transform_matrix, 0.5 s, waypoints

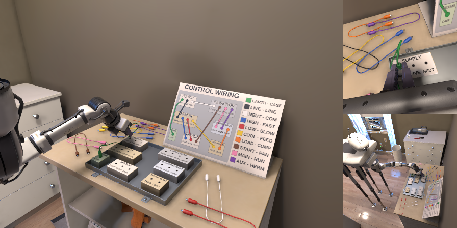R 825 222 69, 64 0 -77, -1 -100 0, 11. Base. Camera 126 -439 560, 78 49 -39, 53 -85 1
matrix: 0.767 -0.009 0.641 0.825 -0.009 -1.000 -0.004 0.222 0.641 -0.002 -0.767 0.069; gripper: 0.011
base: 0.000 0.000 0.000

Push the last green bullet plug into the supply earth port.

matrix: 0.769 -0.008 0.640 0.825 -0.005 -1.000 -0.007 0.223 0.640 0.002 -0.769 0.048; gripper: 0.000
